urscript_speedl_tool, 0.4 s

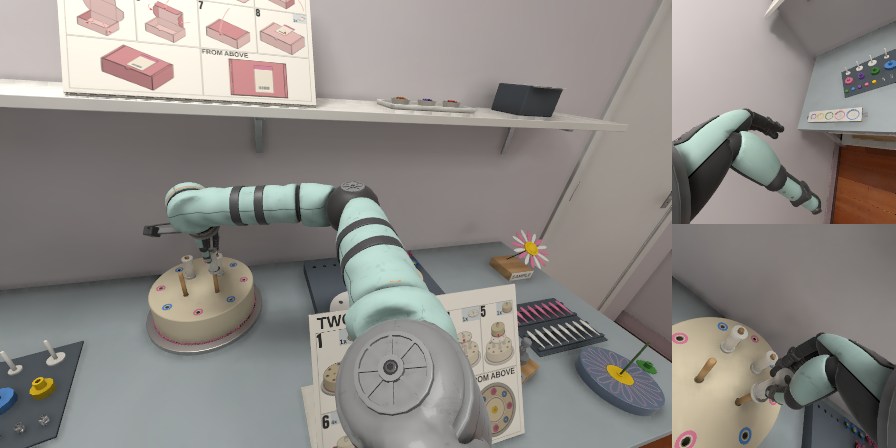R -266 413 555, -2 100 2, -11 -2 99, 11, tips 13 25 104, 20 47 105, 5 51 105. L -486 109 -273, 0 100 0, 91 0 -41, 81, tips 13 10 103, 18 -89 104, 3 -90 105. Base. Head -66 27. Camera 616, 4 48 88, 100 -8 0

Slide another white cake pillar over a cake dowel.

speedl(in_tool([0.000, -0.001, 0.008, 0.00, 0.00, 0.00]), a=5) # right
rq_move(255) # right
set_thumb([0.000, 0.000, 0.000]) # right
set_index([0.000, 0.000, 0.000]) # right
set_middle([0.000, 0.000, 0.000]) # right
speedl(in_tool([0.000, 0.000, 0.000, 0.00, 0.00, 0.00]), a=5) # left
rq_move(0) # left
set_thumb([0.000, 0.000, 0.000]) # left
set_index([0.000, 0.000, 0.000]) # left
set_middle([0.000, 0.000, 0.000]) # left
set_base([0.000, 0.000, 0.000])
set_head([0.00, 0.00])
